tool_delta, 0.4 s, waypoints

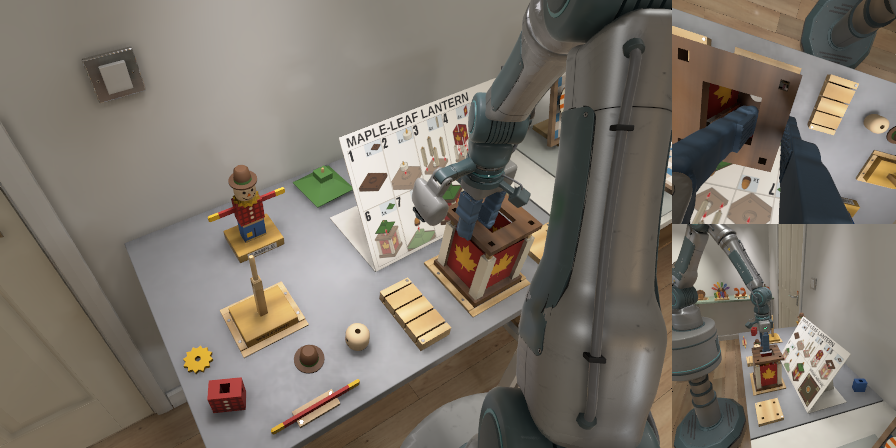R 240 679 619, 0 100 1, -86 1 -51, 33. Base. Camera 852, 0 73 68, 100 1 0

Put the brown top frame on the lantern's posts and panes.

R504502518500500500491 B500500500
